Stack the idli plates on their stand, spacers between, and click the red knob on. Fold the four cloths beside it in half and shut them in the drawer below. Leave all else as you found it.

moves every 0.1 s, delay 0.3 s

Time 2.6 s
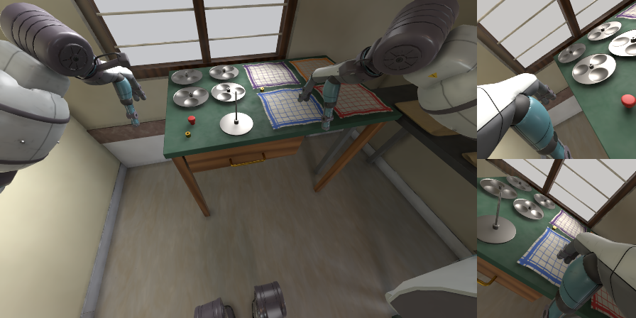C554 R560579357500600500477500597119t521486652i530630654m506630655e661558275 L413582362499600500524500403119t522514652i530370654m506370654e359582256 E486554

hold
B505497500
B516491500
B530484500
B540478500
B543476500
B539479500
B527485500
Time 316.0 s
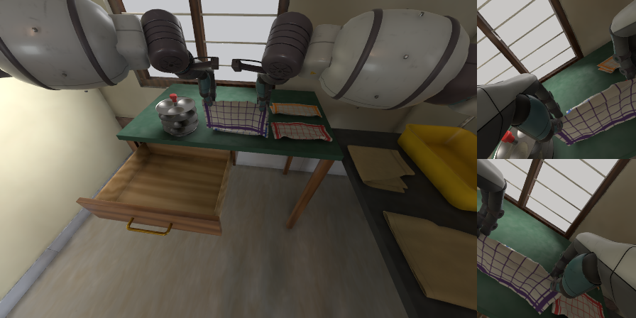C546 R521567380499598518512482598000t520551653i529569654m505564653e624527298 L471567386505598518489518402000t523447651i530429654m506423652e361513300 E507546

R481502468 L480503468
R473505475500500499500 L472506477500500500500
R466506484501500499500 L465507486501501500500
R462507493501501499500 L461508494501501500500
R462508498501501500500 L460508499e475515463
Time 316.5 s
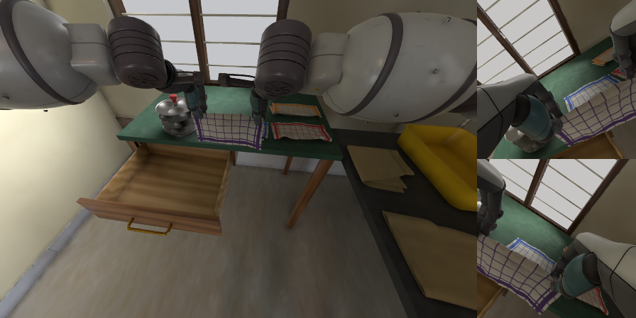C546 R514568361499598518512482598000t520551653i529569654m505564653e623526298 L465568366505598518489518402000t523447651i530429654m506423652e351516289 E507546

R462508499501501500500 L460508501501500500500e478513463
R462507499502500500500 L461507501502500500500e479513462
R462507500502500500500 L460507501502501500500
R462508500502500500500 L460508502
R462510501502501499500 L460510503502500499500
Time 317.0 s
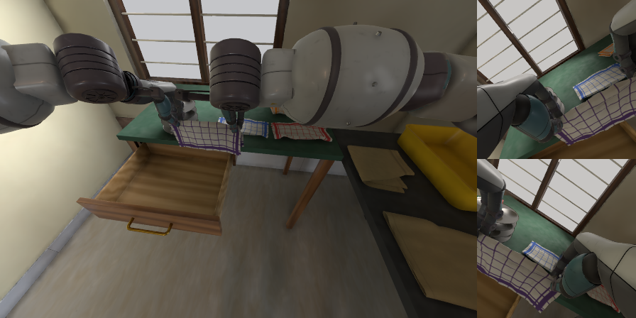C546 R495571357500598520513480597000t520551653i529569654m505564653e606527309 L446572362505598520488520403000t523447651i530429654m506423652e338524270 E507546

R463513502503501499500e461500514 L462512504503500499500
R467518504505500500500e464489510 L465518506505500499500
R472523506507500500500e468490508 L470524508507500499500
R479529509509500499500e473503507 L477530511509500499500
R485534512509500499500 L484534513509500499500
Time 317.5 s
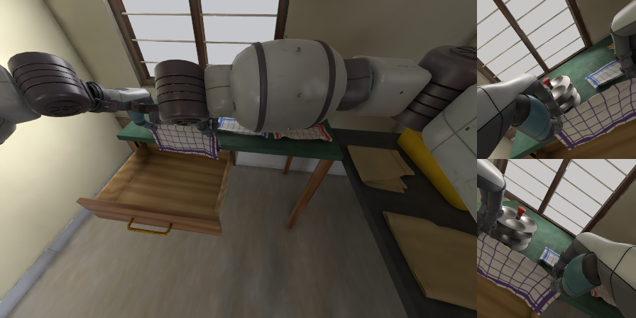C546 R474576357501597524513476596000t520551653i529569654m505564653e585528318 L425577363506597524487524404000t523447651i530429654m506423652e330532251 E507546

R492537514509500499500 L490537513509500499500
R496537513508500499500 L494538513508500499500
R499533511507499499500 L498534511507500499500
R501528509506499500500 L500529509506500499500
R502521507504500500500 L500521507504500500500
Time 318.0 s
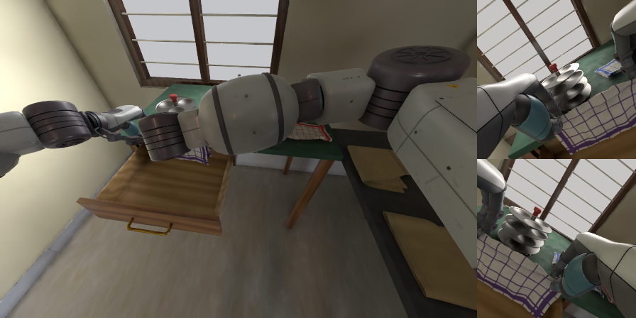C546 R463592363503592538513462591000t520551653i529569654m505564653e571530322 L414592369508592537487538408000t523447651i530429654m506423652e327537242 E507546

R502514504503500500500 L501514504503500500500
R502507502 L500507502
hold
hold
hold
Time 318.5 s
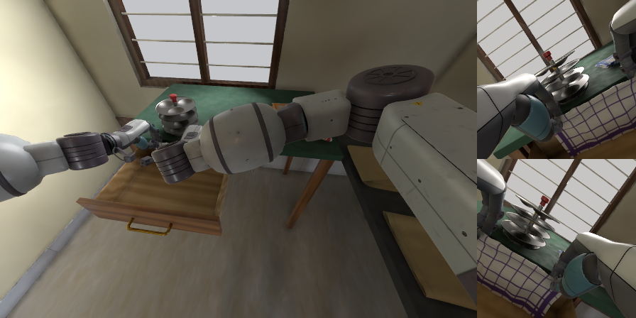C546 R463605367504588547512453587000t520551653i529569654m505564653e567537322 L414605374509589546488546412000t523447651i530429654m506423652e328538246 E507546

hold
hold
hold
hold
hold
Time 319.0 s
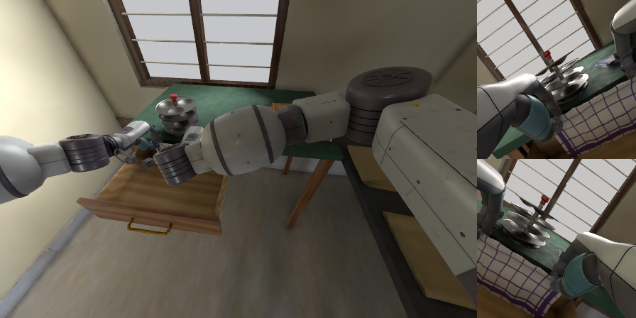C546 R463605368504588547512453587000t520551653i529569654m505564653e568538322 L414606374509588546488547413000t523447651i530429654m506423652e328538247 E507546

R500503499 L500503498
R500505496 L499506496
R500509492 L499509492
R499512489e493498501 L499511490
R498515488e488491502 L499514488
R498514487e489496501 L498515487
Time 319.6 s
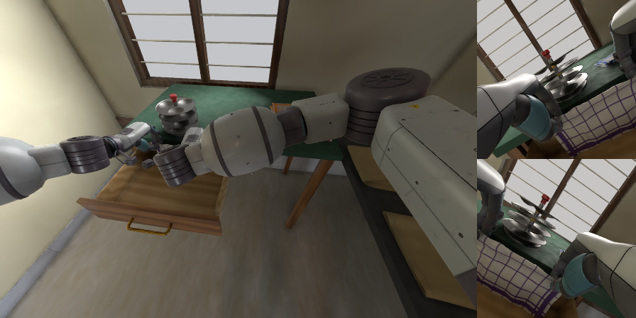C546 R463606367504588547512453587000t520551653i529569654m505564653e567538322 L414607373509588546488547413000t523447651i530429654m506423652e328539246 E507546

R498515486e493504501 L498516486
R498515486e494508501 L499516486
R498516486499500500500e493513500 L499517486
R498515487 L499514486499500500500
R498514486497500500500 L499514485497500500500
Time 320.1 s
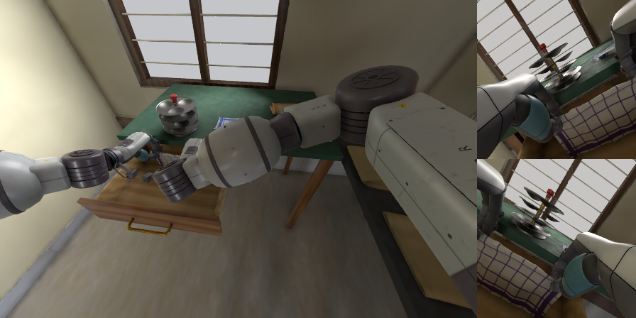C546 R462614361504588547512452587000t520551653i529569654m505564653e563538323 L413614367509588546488547413000t523447651i530429654m506423652e328540243 E507546

R498514485496500500500 L499514485496500500500
R498513485495500500500 L499513486495501501500
R499513485495500501500 L498513485495500501500
R499512485495500501500 L498513485495500501500
R498513485494500501500 L498514485494500501500
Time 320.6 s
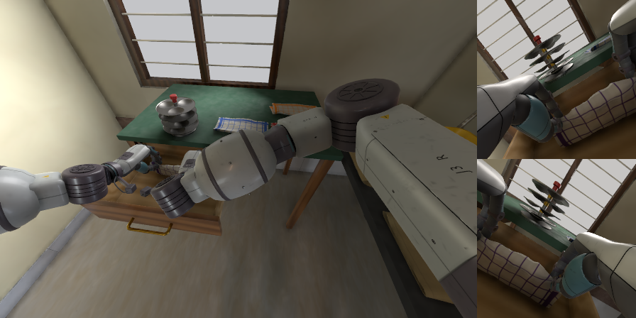C546 R461622353504590544512456589000t520551653i529569654m505564653e560544323 L413622359509590544488544411000t523447651i530429654m506423652e327540240 E507546

R498514486494500501500 L498514486494500501500
R499513487494500500500 L498513487494500500500
R499512488495500500500 L499512488494500500500
R499510490495500501500 L499510490495500501500
R499507493496500501500 L499507493497500501500
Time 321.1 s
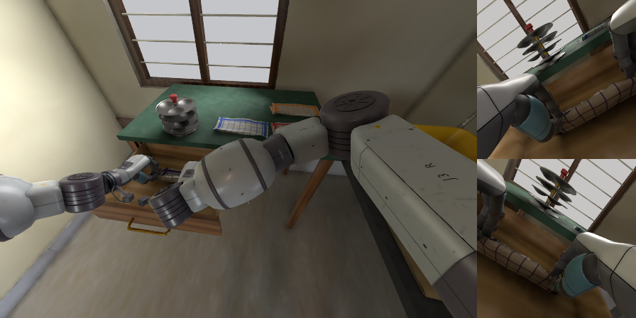C546 R460630344502594535513465593000t520551653i529569654m505564653e560549323 L412630350507594534487535407000t523447651i530429654m506423652e326540237 E507546

R500504495 L499505495498500500500
R500502497499500500500
R500501499
hold
hold
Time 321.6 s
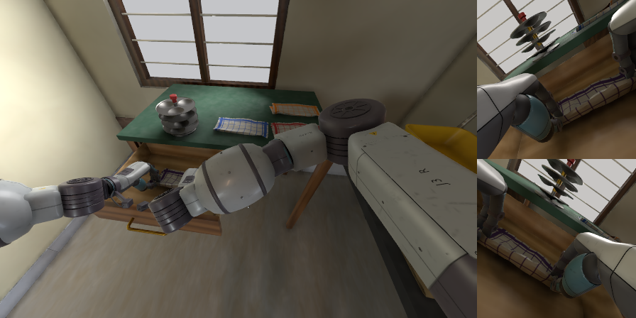C546 R459634339501596528513472595000t520551653i529569654m505564653e560553322 L411635345507596527487528405000t523447651i530429654m506423652e326540236 E507546

R500499500 L500499500
R500499499t503514495i500493497m501500499 L500499499t500494498i499508497m500499500
R500498499t501496498i500505499m500511500 L500498498t499509501i500497499m500495501
R500498499t501483500i500514500m500517501 Lt499520503i500488501m500493502
R500498499t501479501i500515501m500518502 L500498499t499522503i500486501m500494502
R500498498t500485501 L500498499t500514501
